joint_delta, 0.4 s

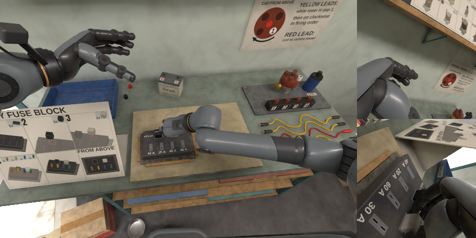R joints 39 49 -72 115 36 -37 -19, 500 6 84, 47 2 -88, -4 100 0, 25, tips 15 23 123, 25 65 125, 6 66 125, -14 42 57. L joints 9 44 12 133 -107 59 -116, 462 94 452, 15 -90 -40, -99 -13 -9, 96, tips 17 13 122, 29 -106 123, 6 -107 125, -18 -107 121. Torso joints 746. Base. Head -2 53. Camera 124 -2 673, 60 -2 -80, -4 -100 0

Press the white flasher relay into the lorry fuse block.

R499500500500499500500514t501493500i501509500m500508500r500499505 L499500500500500500500500 B500500500
